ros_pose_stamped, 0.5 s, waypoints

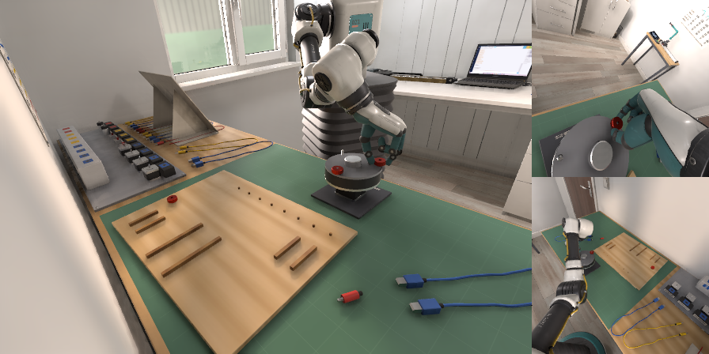R 604 -211 107, 0 0 -100, 42 91 -1, 10, tips 15 29 124, 15 64 125, 7 44 72, -10 41 64, -21 39 58. Base. Camera 1103 -545 387, -87 13 -48, 19 98 -9
pose: {position: {x: 0.6045, y: -0.2114, z: 0.1070}, orientation: {x: -0.215, y: -0.977, z: 0.003, w: 0.001}}
gripper: {position: 0.0098}
thumb: {thumb_x: 0.0146, thumb_y: 0.0291, thumb_z: 0.1238}
index: {index_x: 0.0151, index_y: 0.0642, index_z: 0.1255}
middle: {middle_x: 0.0067, middle_y: 0.0436, middle_z: 0.0720}
ring: {ring_x: -0.0099, ring_y: 0.0405, ring_z: 0.0639}
little: {little_x: -0.0210, little_y: 0.0391, little_z: 0.0577}
base: {forward: 0.0000, left: 0.0000, turn_left: 0.000}

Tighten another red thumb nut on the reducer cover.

pose: {position: {x: 0.6045, y: -0.2108, z: 0.1069}, orientation: {x: -0.685, y: -0.729, z: 0.001, w: 0.002}}
gripper: {position: 0.0000}
thumb: {thumb_x: 0.0166, thumb_y: 0.0399, thumb_z: 0.1209}
index: {index_x: 0.0174, index_y: 0.0506, index_z: 0.1217}
middle: {middle_x: 0.0067, middle_y: 0.0437, middle_z: 0.0664}
ring: {ring_x: -0.0098, ring_y: 0.0403, ring_z: 0.0584}
little: {little_x: -0.0199, little_y: 0.0391, little_z: 0.0542}
base: {forward: 0.0001, left: 0.0000, turn_left: 0.000}
